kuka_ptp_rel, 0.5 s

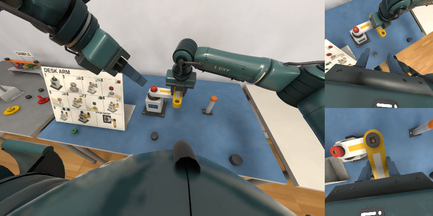R joints 88 15 -86 91 -106 89 77, 498 1 196, 26 1 -97, -1 -100 -1, 41. L joints 122 60 -82 137 -74 74 41, 337 120 380, 42 -39 -82, -68 -74 0, 50. Torso joints 371. Base. Head 9 49. Camera 106 12 536, 64 10 -76, 16 -99 0

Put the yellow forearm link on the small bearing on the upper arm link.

R: PTP_REL {A1 -1.87, A2 -0.08, A3 -1.38, A4 -0.09, A5 -1.86, A6 -1.77, A7 0.42}
R: GRIP(31.3)
